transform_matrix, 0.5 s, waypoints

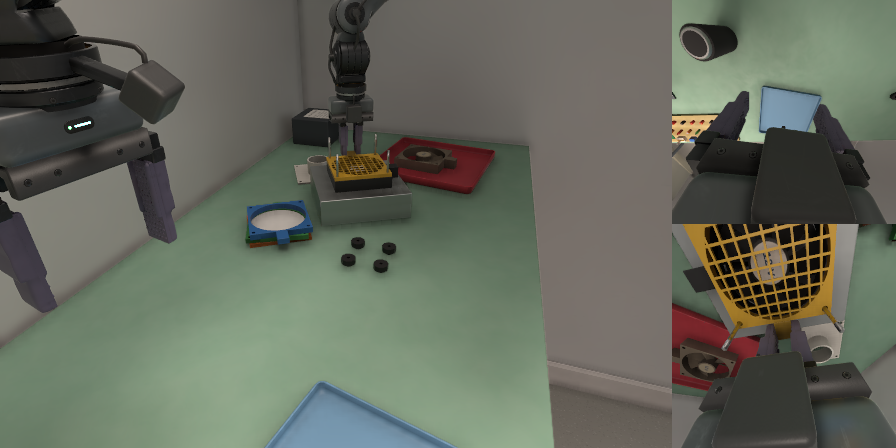R 438 -303 102, 0 0 -100, 74 67 0, 21. L 251 390 269, 0 0 -100, 0 -100 0, 94. Base. Camera -56 527 453, 47 -73 -50, -84 -54 -2
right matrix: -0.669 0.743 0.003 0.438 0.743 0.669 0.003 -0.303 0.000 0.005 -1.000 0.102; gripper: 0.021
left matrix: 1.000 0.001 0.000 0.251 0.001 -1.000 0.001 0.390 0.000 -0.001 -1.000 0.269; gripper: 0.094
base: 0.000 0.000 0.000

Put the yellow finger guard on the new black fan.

right matrix: -0.669 0.743 0.003 0.438 0.743 0.669 0.004 -0.304 0.001 0.005 -1.000 0.102; gripper: 0.035
left matrix: 1.000 0.000 0.000 0.251 0.000 -1.000 0.001 0.390 0.000 -0.001 -1.000 0.269
